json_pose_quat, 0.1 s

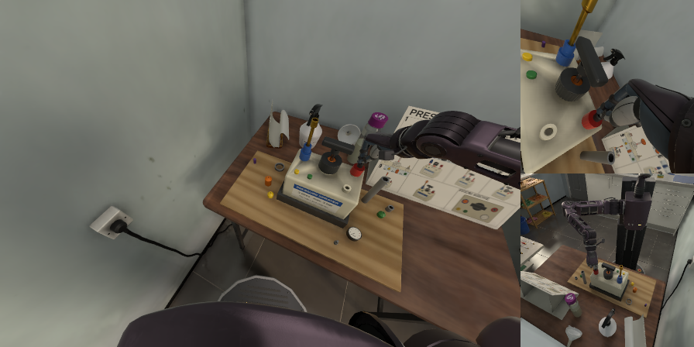R 484 -241 221, 1 0 -100, 96 26 1, 0, tips 13 40 103, 21 42 105, 5 39 104, -8 36 48, -18 35 43. Base. Camera 119 7 603, 59 8 -80, 12 -99 0
{"arm": {"position": [0.484, -0.241, 0.221], "rotation": [0.005, 0.607, 0.795, 0.002], "gripper": 0.000, "thumb": [0.013, 0.040, 0.103], "index": [0.021, 0.042, 0.105], "middle": [0.005, 0.039, 0.104], "ring": [-0.008, 0.036, 0.048], "little": [-0.018, 0.035, 0.043]}, "base": [0.000, 0.000, 0.000]}

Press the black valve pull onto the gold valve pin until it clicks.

{"arm": {"position": [0.483, -0.244, 0.209], "rotation": [0.000, 0.607, 0.795, -0.002], "thumb": [0.015, 0.050, 0.099], "index": [0.017, 0.034, 0.103], "middle": [0.004, 0.035, 0.102]}}
